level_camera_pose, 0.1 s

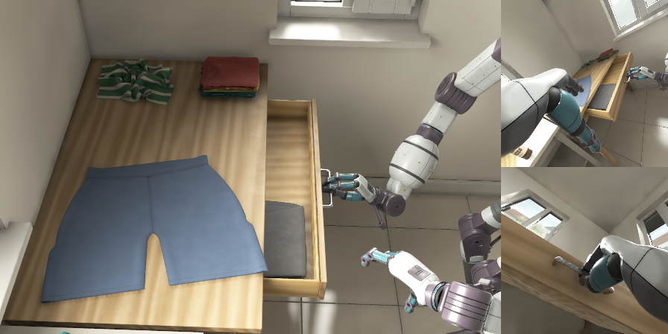R 275 1584 1350, -100 9 3, -9 -100 0, 0, tips 21 52 152, 29 65 155, 6 60 152. L 347 1268 787, -21 94 27, 59 34 -73, 119, tips 21 13 152, 30 -130 154, 6 -130 154. Base. Camera 1618, 1 74 67, 100 -1 0
R569896588400509503491400500000t500500500i500500500m500500500 L587817447479594527559534427119t500500500i500500500m500500500 B500500500

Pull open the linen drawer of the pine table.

R574896588400509503491400500000t504528487i500476489m500494496
